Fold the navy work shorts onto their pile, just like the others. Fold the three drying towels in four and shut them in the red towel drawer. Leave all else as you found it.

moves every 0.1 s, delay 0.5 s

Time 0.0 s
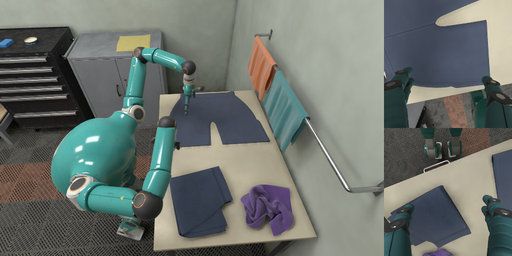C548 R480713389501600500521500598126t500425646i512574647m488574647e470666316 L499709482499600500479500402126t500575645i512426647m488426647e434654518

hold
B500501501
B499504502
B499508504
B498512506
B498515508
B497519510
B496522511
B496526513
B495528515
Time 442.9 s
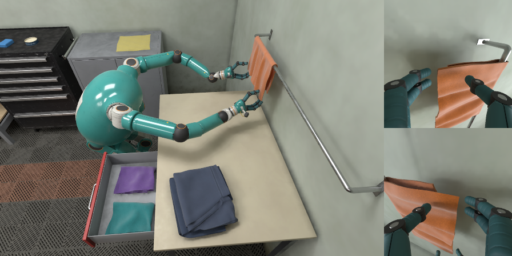C548 R600701488587464533537593503064t500459645i512539646m488540647e489707426 L594699554592463486462408497064t500541645i512460646m488460646e476702597

hold
hold
L500500500
R500500499t500504500i500496500m500496500 Lt500496500i500504500m500504500
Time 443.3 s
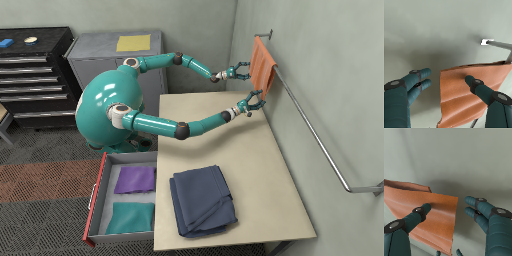C548 R602701488587464533537593503064t500459645i512539646m488540647e490707428 L595699554592463486462407497064t500541645i512460646m488460646e477702596

R500500498500500497500t500505500i500495500m500495500 L500500499500500498500t500495500i500505500m500505500
R500501498501500494500t500505500m500495500 L500500499500500495500t500495500i500505500m500505500
R501500499501500493500t500505500i500495500m500495500 L501499499500499493500t500495500i500505500m500505500
R501498500501500493500t500505500i500495500m500495500 L502498500501499493500t500495500i500505500m500505500
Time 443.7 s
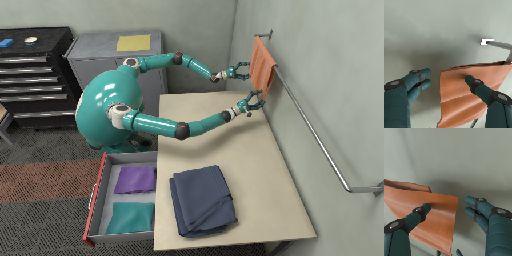C548 R602701488587464533537593503064t500459645i512539646m488540647e490707428 L595699554592463487462407497064t500541645i512460646m488460646e477702596

R501496500501500494500t500505500i500495500m500495500 L501498500501500494500t500495500i500505500m500505500
R500497500500500495500t500505500i500495500m500495500 L500498501500500495500t500496500i500505500m500505500
R500496500t500505500i500495500m500495500 L500497500500500497500t500496500i500505500m500505500
R500497500t500505500i500495500m500495500 L500496500t500496500i500505500m500505500
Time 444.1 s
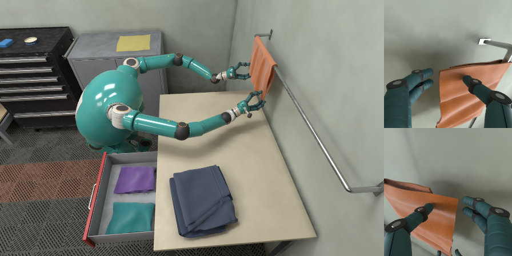C548 R602701487584457533545589504052t500465645i512534646m488534647e490709430 L596699554589456487455411496052t500535645i512466647m488466647e478705593

R498497500t500505500i500496500m500495500 L499496500t500496500i500505500m500505500
R497498500t500505500i500496500m500495500 L497498500t500496500i500505500m500505500
R497499499500500501500t500505500i500496500m500495500 L497499500500500501500t500496500i500505500m500505500
R497499500500500502500t500505500i500496500m500495500 L497500500500500502500t500496500i500505500m500505500
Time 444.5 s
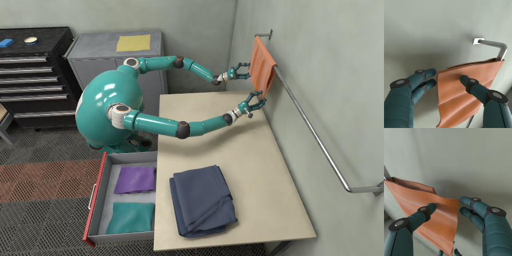C548 R602699487581452533550587504042t500470645i512529646m488529647e491711433 L596698554586451486450413496042t500530645i512471647m488471647e479707591

R497500500500500502500t500505500i500496500m500495500 L497500499500500502500t500496500i500505500m500505500
R497500500500500502500t500505500i500496500m500495500 L497500499500500502500t500496500i500505500m500505500e499493504
R498500499500500502500t500505500i500496500m500494500 L498500500499500502500t500496500i500505500m500505500
R498499499500500503500t500505500i500496500m500494500 L498500500499500503500t500496500i500505500m500505500
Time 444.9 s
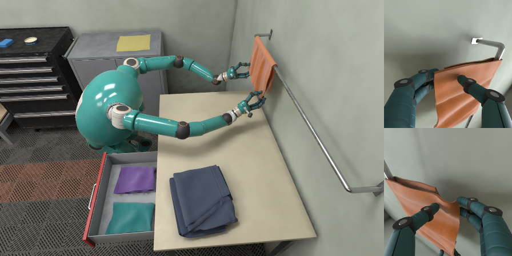C548 R601699487582452533549587504030t500476645i512524646m488523647e490710431 L595697554586452486451413496031t500526645i512477647m488477647e478706592

R498499500500500504500t500505500i500496500m500494500 L498500499500500504500t500496500i500505500m500505500
R499499500499500504500t500505500i500496500m500494500 L498499500500500504500t500496500i500505500m500505500
R499501500499500503500t500505500i500496500m500494500 L499500500500501503500t500496500i500505500m500505500
R499501500500500503500t500505500i500496500m500494500e500495497 L499501500500501503500t500496500i500505500m500505500
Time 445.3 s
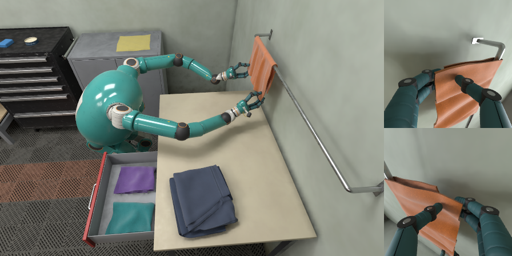C548 R600699487583455533547588504019t500483645i512519646m488517647e490709429 L594697554588454487453412496020t500521645i512483647m488483647e478703594

R499502500t500505500i500496500m500494499e499493498 L499502500500500503500t500496500i500505500m500505500
R499501500500500502500t500505500i500496500m500494499e499495498 Lt500496500i500505500m500505500
R500502500500500503500t500506499i500496500m500494499e499498497 L500502500500500502500t500496500i500505500m500505500
Rt500506499i500495500m500493499 L501503500500500503500t500496500i500506500m500506500
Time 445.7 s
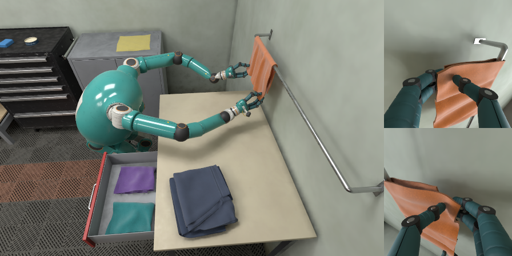C548 R599698487585460533542591503007t500489645i512515646m488510647e489708426 L593697554590459487458409497010t500516645i512488647m488488647e477702596

Rt500502499i500495500m500497499 Lt500495500i500506500m500506500
Ri500495500 Lt500496499i500506499m500506499
Ri500494500 Lt500489495i500509495m500510495
Ri500494500 Lt500479490i500516492m500517492
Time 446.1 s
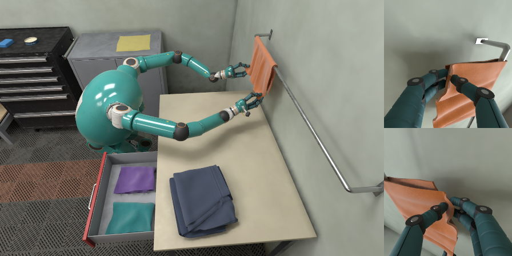C548 R599699487587463533538592503000t500492646i512510647m488507648e489706425 L593698554592462487461408497001t500512646i512493647m488493647e476701598

Ri500496499m500497499 Lt500473485i500521488m500522488
Rt500512495i500492496m500490496
Rt500520489i500486492m500484492
Rt500526485i500481489m500479489
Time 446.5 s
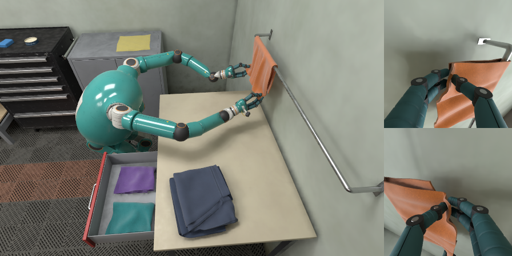C548 R599699487587463533538592503000t500491647i512506648m488507648e489706425 L593698554592463487463407497000t500512647i512496648m488495648e476700598

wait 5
R491496499499500502500 L492496499500500501500
R482491498499500504500 L482491498499500503500
R472483497500500504500 L472484498499500504500
R466480497500499505500 L467482498500500505500
R464478497499500506500 L466480498500500506500
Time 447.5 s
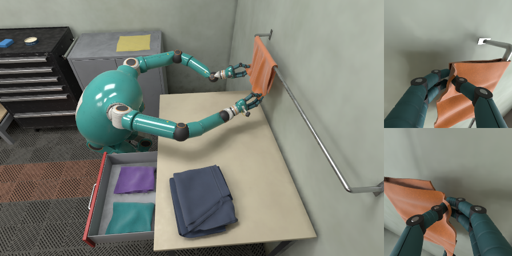C548 R599699487587463533538592503000t500493646i512505647m488505647e489706425 L593698554592463487463407497000t500512646i512496647m488496648e476700598

R465477497499500506500 L467478497500501506500
R466476497499500507500e483469479 L467476498499501506500e481472518
R468474497499500507500e482468482 L468476498499500507500e481470515
R469472497499500507500 L469473498500500508500
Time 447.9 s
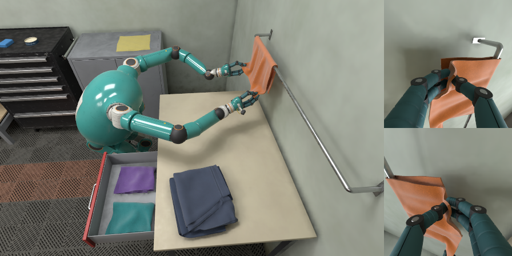C548 R588694486589469533532595503000t500493646i512505647m488504647e485699414 L582693553594469487468405497000t500512646i512496647m488496648e471694607

R470472497499499508500 L470472498500500508500
R471470498499500508500 L470470498499500508500
R471469498499500508500 L470470498499500508500
R472468498499500508500 L471469499500500507500
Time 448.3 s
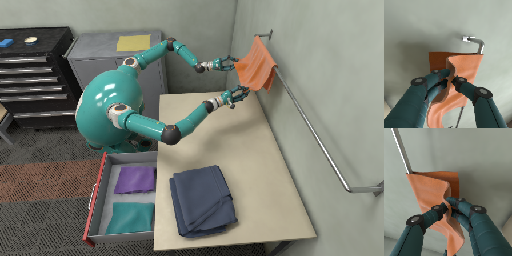C548 R572682484592479533521598502000t500493646i512505647m488504647e478686405 L567682552597479487479402499000t500512646i512496647m488496648e463682615

R472468498500500508500 L472469498500501508500i500520489
R473468498500500508500 L473468498499501508500
R474468498499500509500 L473467499499500508500e483484504
R475467498499500509500e487485497 L474467499499500509500e488490503
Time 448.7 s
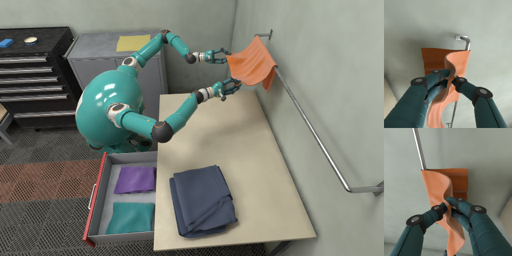C548 R561671484594489534511599501000t500493646i512505647m488504647e470674399 L555671552599489488489401499000t500512646i512496647m488496648e454671619

R475465498499500509500e492491499 L475466500499500509500e493493501
R476466498499500509500e497493502 L475466500499500509500e496494499
R476466499499500509500e499492505 L475466499499500509500e499493496
R476466499499500509500e502492508 L475467499500500509500e502492494
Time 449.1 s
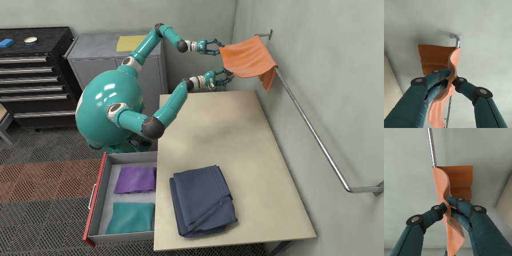C548 R548656482594502534498600500000t500493646i512505647m488504647e462665396 L542656551599502487502400500000t500511646i512497647m488496648e446663622

R475465499499500508500e505492511 L475467499500500508500e505493491
R475466498500500508500e506491513 L475468499499500508500e507492489
R474467499500500508500e507490516 L474469499499500508500e509491486
R474468499499500508500e508488519 L473468500499500508500e509489483
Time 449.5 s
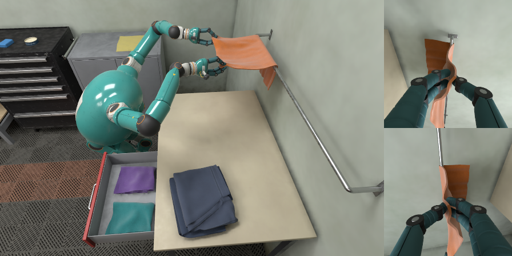C548 R537641482593515534485599498000t500493646i512505647m488504647e460661397 L531641551598515487515401502000t500511646i512497647m488496648e444660621

R474468498499500508500e508487522 L473469500500500508500e510488480
R473467498499500507500e507485524 L473469499500500507500e507485479
R473469498499500507500e502482524 L473470499499500507500
R474471498500501507500 L474472500499500507500
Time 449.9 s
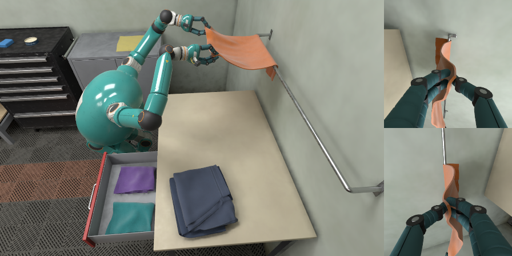C548 R527628481591525534474597498000t500493646i512505647m488504647e462657402 L522629551596525487526403502000t500511646i512497647m488496648e446656617

R477474499500501506500 L476475500500500506500
R482480499499500504500 L482481499500499504500
R488486499499500503500 L488486499500499503500
R494493499 L495493500
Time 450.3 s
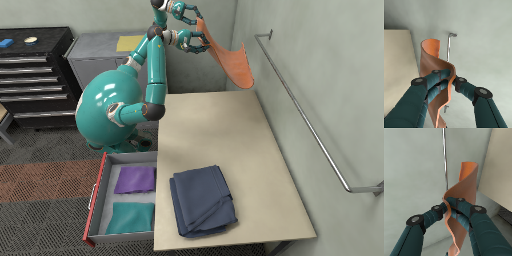C548 R515614480586537534462592496000t500493646i512504647m488505647e464651412 L509615550592537486538407503000t500511646i512497647m488496648e449650608

L498498500
hold
hold
hold
